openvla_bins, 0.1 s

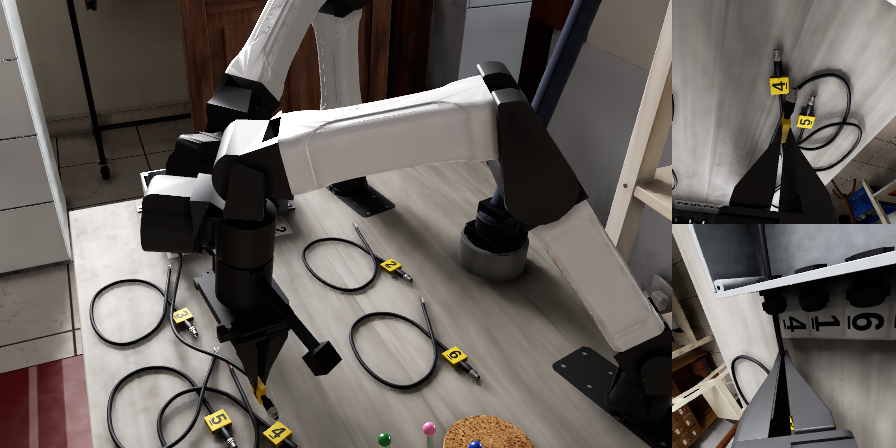R -234 30 987, -47 78 42, 82 20 54, 3. L -83 165 706, -11 79 61, -86 23 -46, 6. Camera 603, 1 -83 -55

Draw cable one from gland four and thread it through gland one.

131 133 121 127 128 128 0 145 129 124 127 118 118 0
